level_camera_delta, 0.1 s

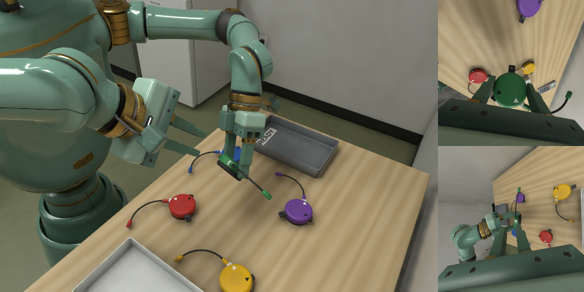R -40 328 384, 63 68 37, -33 67 -66, 20. L 34 473 475, -13 88 -47, 38 -39 -84, 64. Camera 638, 0 66 75, 100 0 0

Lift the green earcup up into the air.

R524516519492496498500 L496480490489498514490
